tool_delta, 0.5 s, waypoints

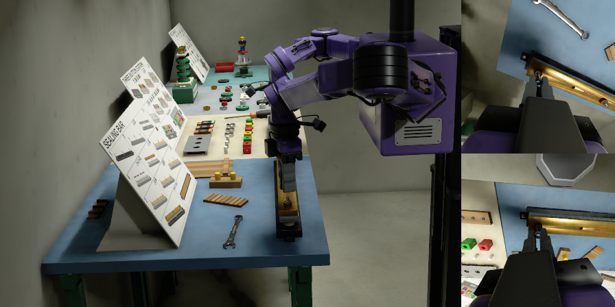R 118 538 1807, 0 100 0, 21 0 -98, 12. L 97 538 1378, 0 100 0, -21 0 98, 12. Base. Camera 655, -2 31 95, 100 6 0

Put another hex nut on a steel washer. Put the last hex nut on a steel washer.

R500500522499500500496 L500500521500500500496 B500500500
